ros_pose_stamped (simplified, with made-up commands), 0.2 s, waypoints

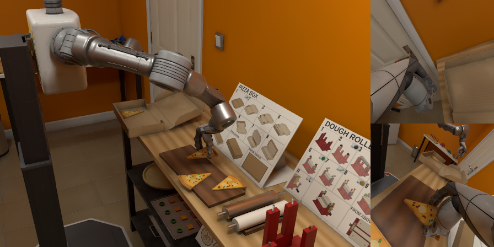R 510 -368 70, 0 2 -100, 0 100 2, 59, tips 12 9 134, 26 80 136, 7 87 136, -11 46 63. L 580 327 147, 8 -16 -98, -96 -26 -4, 0, tips 22 -47 87, 18 -52 135, 7 -48 81, -11 -43 71. Base. Camera -99 -1467 810, 39 81 -44, 90 -43 0
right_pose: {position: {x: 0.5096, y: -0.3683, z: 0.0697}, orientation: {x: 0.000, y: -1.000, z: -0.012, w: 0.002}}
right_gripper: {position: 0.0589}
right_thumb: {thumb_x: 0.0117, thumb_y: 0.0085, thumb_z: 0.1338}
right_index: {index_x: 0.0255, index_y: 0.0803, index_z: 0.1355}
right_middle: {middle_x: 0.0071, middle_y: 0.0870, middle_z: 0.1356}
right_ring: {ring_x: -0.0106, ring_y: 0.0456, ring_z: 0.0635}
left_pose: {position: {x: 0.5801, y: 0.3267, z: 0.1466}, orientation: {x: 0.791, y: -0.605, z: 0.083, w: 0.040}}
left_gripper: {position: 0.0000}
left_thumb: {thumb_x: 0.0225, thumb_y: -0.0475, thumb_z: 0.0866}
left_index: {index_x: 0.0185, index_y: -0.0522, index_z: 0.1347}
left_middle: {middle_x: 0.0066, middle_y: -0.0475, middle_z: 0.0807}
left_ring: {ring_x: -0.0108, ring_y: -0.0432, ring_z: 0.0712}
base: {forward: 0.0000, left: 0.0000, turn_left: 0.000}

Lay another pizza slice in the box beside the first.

right_pose: {position: {x: 0.5097, y: -0.3527, z: 0.0737}, orientation: {x: 0.000, y: -1.000, z: 0.009, w: 0.008}}
right_gripper: {position: 0.0437}
right_thumb: {thumb_x: 0.0116, thumb_y: 0.0147, thumb_z: 0.1337}
right_index: {index_x: 0.0252, index_y: 0.0779, index_z: 0.1353}
right_middle: {middle_x: 0.0071, middle_y: 0.0833, middle_z: 0.1352}
right_ring: {ring_x: -0.0105, ring_y: 0.0456, ring_z: 0.0634}
left_pose: {position: {x: 0.5799, y: 0.3264, z: 0.1468}, orientation: {x: 0.791, y: -0.605, z: 0.083, w: 0.040}}
left_thumb: {thumb_x: 0.0227, thumb_y: -0.0479, thumb_z: 0.0863}
left_index: {index_x: 0.0180, index_y: -0.0520, index_z: 0.1346}
left_middle: {middle_x: 0.0063, middle_y: -0.0468, middle_z: 0.0801}
left_ring: {ring_x: -0.0111, ring_y: -0.0432, ring_z: 0.0711}
